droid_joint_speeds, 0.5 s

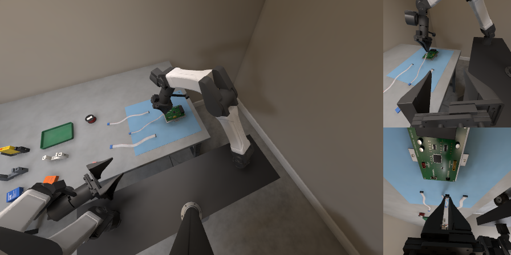R joints 26 38 76 52 64 -59, 464 -54 884, 1 50 -87, -100 1 0, 9. L joints -35 -18 155 81 22 51, 210 197 1006, 35 -89 -30, -93 -37 1, 75. Camera 14 -25 1488, 44 -19 -88, -39 -92 0

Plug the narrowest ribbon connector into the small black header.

[0.00, 0.04, 0.06, -0.07, 0.02, -0.01, 0.93, 0.00, 0.00, 0.00, 0.00, 0.00, 0.00, 0.00]
